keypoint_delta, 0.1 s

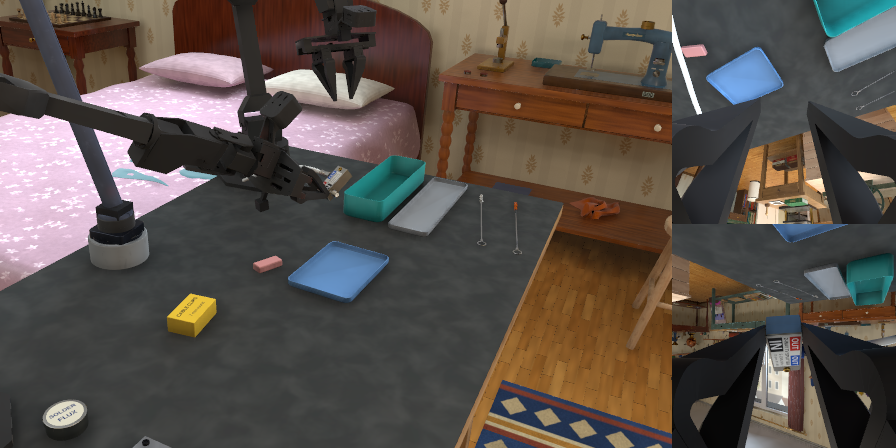R -10 393 940, 74 47 49, -58 6 81, 24. L 26 302 1180, 19 94 -29, 86 -1 51, 32. Camera 1373, 2 43 90, 100 -4 0

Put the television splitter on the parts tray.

R504495501489506510500505493 L500501504497500497497498497
